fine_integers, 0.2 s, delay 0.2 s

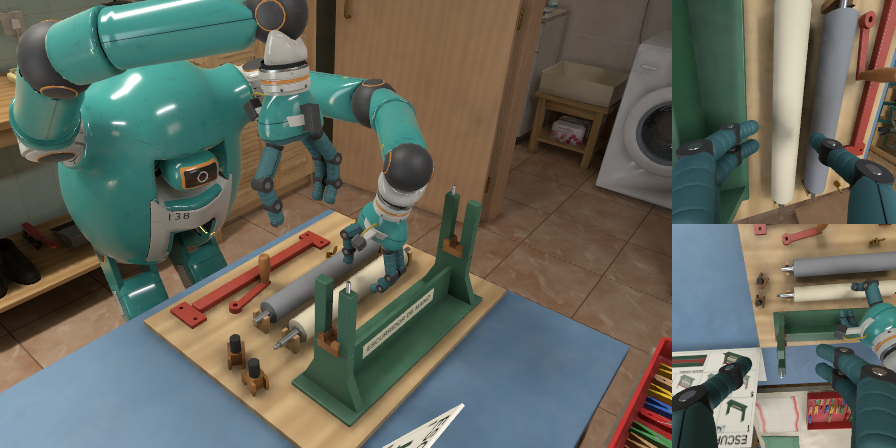R 608 -94 315, 16 1 -99, -9 100 -1, 70, tips 0 -44 145, 12 43 147, -12 43 147. L 568 84 95, -29 -2 -96, -95 -10 29, 54, tips 0 36 146, 12 -35 146, -12 -35 146. Base. Camera 1087 -497 671, -61 59 -53, 69 73 3
60759,-9428,31548,-1404,29739,3,6966,0,-4409,14549,1151,4265,14670,-1152,4269,14679,56757,8409,9546,21581,-19490,-2995,5447,0,3632,14555,1151,-3534,14647,-1152,-3514,14630,0,0,0

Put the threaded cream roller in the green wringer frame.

60764,-9424,31538,-1424,29755,15,7025,0,-4459,14535,1151,4303,14671,-1152,4307,14680,55569,7932,6345,21588,-19479,-3005,5509,0,3659,14558,1152,-3519,14650,-1152,-3508,14626,2,1,0
